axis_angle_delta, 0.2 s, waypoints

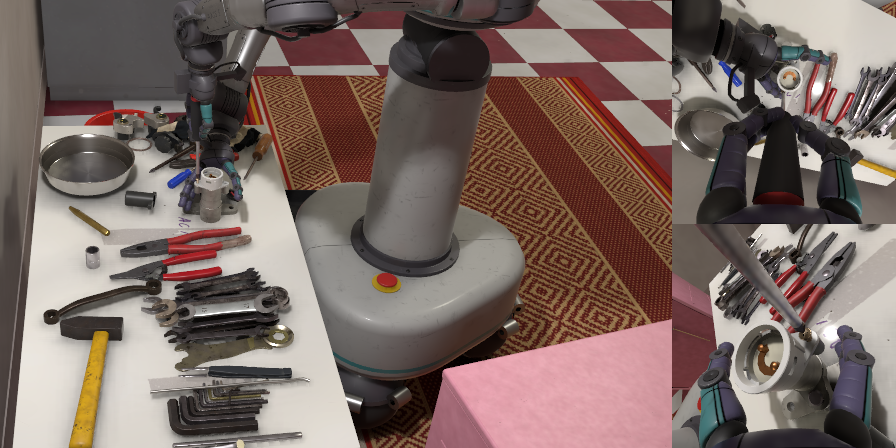R 334 8 46, 18 85 -50, 79 -42 -44, 83, tips 0 -49 96, 8 48 97, -8 48 97. L 352 -10 159, -2 0 -100, -24 97 0, 7, tips 0 10 95, 8 -5 94, -8 -12 96. Camera 475 1153 838, -24 -78 -58, -97 21 11

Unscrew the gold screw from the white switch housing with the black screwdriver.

right position: 0.0 0.0 0.0; thumb: 0.0 0.0 0.0; index: 0.0 0.0 0.0; middle: 0.0 0.0 0.0
left position: 0.1 -0.1 -0.2; rotation: 0.00 0.00 1.00 26.9; gripper: 0.0; thumb: 0.0 -1.9 -1.1; index: 0.0 0.7 -0.3; middle: 0.0 2.1 -1.2
